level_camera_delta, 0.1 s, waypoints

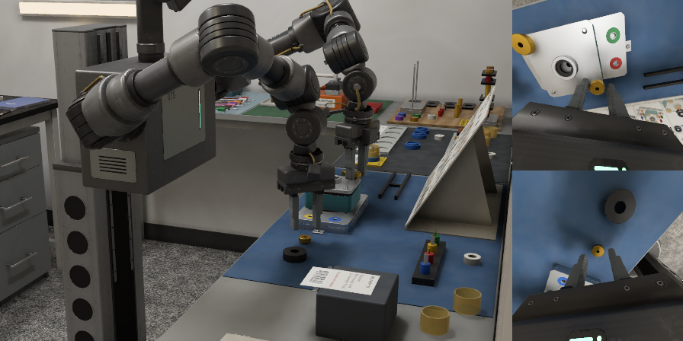R 102 518 1416, 1 100 0, -94 1 -34, 39. L 232 468 1617, 0 100 0, 70 0 71, 34. Base. Camera 566, 0 28 96, 100 0 0

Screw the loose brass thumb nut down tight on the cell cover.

R500500500500502500500 L500500500500502500487 B500500500
